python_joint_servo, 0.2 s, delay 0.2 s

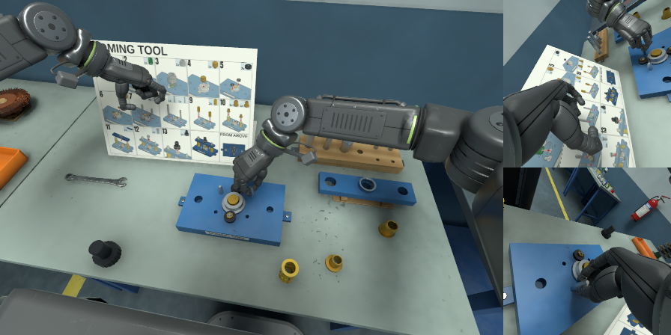R joints 85 17 -101 89 121 -59 -69, 414 63 69, 0 0 -100, -62 79 0, 4, tips 13 30 105, 21 46 106, 5 46 105, -8 35 49, -18 34 44. L joints 99 72 -96 94 116 -62 -41, 516 321 191, 0 0 -100, -53 85 0, 26, tips 13 -13 91, 13 -66 92, 6 -37 63, -9 -34 56, -18 -33 50. Torso joints 714. Base. Head 9 53. Camera 127 14 545, 59 10 -80, 16 -99 0
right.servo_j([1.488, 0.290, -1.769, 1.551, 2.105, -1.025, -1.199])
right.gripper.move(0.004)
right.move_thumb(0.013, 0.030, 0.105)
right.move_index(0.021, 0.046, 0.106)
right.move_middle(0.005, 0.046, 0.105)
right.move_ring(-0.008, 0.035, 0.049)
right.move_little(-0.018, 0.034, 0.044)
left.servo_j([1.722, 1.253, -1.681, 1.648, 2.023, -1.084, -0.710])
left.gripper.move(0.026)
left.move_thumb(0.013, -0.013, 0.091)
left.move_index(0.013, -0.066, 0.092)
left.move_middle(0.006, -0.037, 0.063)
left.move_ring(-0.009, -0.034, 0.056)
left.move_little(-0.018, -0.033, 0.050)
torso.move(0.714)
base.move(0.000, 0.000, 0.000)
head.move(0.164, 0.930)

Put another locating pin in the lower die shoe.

right.servo_j([1.455, 0.286, -1.778, 1.534, 2.085, -1.011, -1.216])
right.gripper.move(0.000)
right.move_thumb(0.014, 0.038, 0.102)
right.move_index(0.019, 0.041, 0.104)
right.move_middle(0.005, 0.042, 0.103)
right.move_little(-0.018, 0.034, 0.043)
left.move_index(0.013, -0.065, 0.092)
left.move_middle(0.006, -0.037, 0.062)
left.move_ring(-0.009, -0.034, 0.055)
left.move_little(-0.018, -0.033, 0.049)
